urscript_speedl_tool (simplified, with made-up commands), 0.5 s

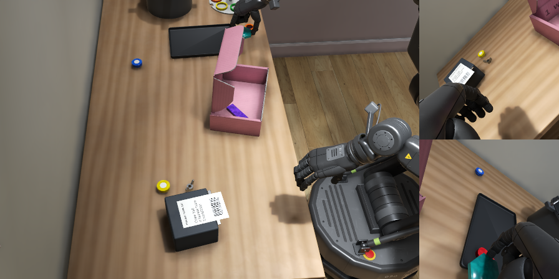R 120 944 1232, -1 100 0, -99 -1 13, 28, tips 15 17 124, 15 74 125, 6 45 63, -10 42 56, -22 42 51. L 265 891 596, 0 100 0, 99 0 -14, 60, tips 15 -9 124, 21 -84 125, 4 -84 125, -13 -85 122, -27 -87 109. Base. Camera 1836, 0 78 63, 100 0 0

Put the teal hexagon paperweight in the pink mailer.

right: speedl(in_tool([0.175, -0.137, -0.037, 0.00, -0.01, 0.02]), a=5)
right: rq_move(222)
right: set_thumb([0.000, 0.000, 0.000])
right: set_index([0.000, 0.000, 0.000])
right: set_middle([0.000, 0.000, 0.000])
right: set_ring([0.000, 0.000, 0.000])
right: set_little([0.000, 0.000, 0.000])
left: speedl(in_tool([0.000, 0.001, 0.000, 0.00, 0.00, 0.00]), a=5)
left: rq_move(93)
left: set_thumb([0.000, 0.000, 0.000])
left: set_index([0.000, 0.000, 0.000])
left: set_middle([0.000, 0.000, 0.000])
left: set_ring([0.000, 0.000, 0.000])
left: set_little([0.000, 0.000, 0.000])
set_base([0.000, 0.000, 0.000])
